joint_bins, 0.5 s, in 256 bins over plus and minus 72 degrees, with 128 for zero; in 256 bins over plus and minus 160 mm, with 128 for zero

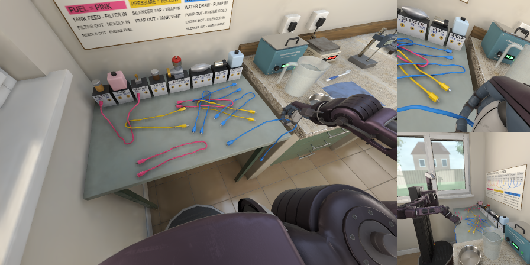R joints 99 117 -105 128 -112 48 -131, 333 -411 119, 13 26 -96, 90 -43 0, 0, tips 15 33 90, 16 45 92, 5 38 53, -8 36 47, -19 35 43. Torso joints 640. Base. Head -18 56. Camera 117 -25 529, 53 -17 -83, -31 -95 0

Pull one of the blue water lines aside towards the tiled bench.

139 130 160 135 147 149 137 0 128 128 128 128 128 128 128 128 128 128 128 128 128 128 128 128 128 128 128 128 128
